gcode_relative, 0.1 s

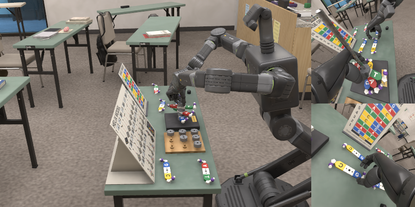R 468 -274 55, 0 0 -100, 100 -9 0, 38, tips 15 20 125, 24 73 125, 6 73 126, -10 41 66, -21 39 60. L 463 -29 123, -26 -17 -95, -55 83 0, 27, tips 14 -25 124, 23 -67 125, 7 -67 125, -10 -43 56, -22 -42 51. Base. Camera 553 1537 821, 2 -91 -41, -100 -1 -3

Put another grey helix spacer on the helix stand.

T1 G91 G1 X0.0 Y0.0 Z0.0 A0.0 B0.0 C0.0 S38.8
T2 G91 G1 X0.0 Y-0.1 Z-1.0 A0.0 B0.0 C0.0 S12.4
